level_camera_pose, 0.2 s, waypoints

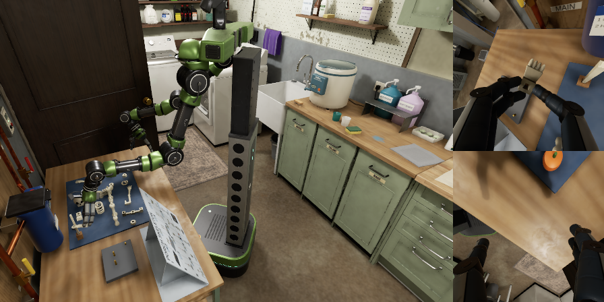R -543 959 1444, 0 100 0, -96 0 28, 126, tips 0 -75 146, 12 74 147, -12 74 147. L -601 913 780, 0 73 -68, -63 53 57, 12, tips 0 14 145, 12 -19 147, -12 -11 145. Base. Camera 1069, 1 55 83, 100 -2 0
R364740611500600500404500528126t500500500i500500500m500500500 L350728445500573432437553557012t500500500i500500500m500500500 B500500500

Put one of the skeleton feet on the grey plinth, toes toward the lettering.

L351721434485559421473575561000t500496499i500508498m500499500
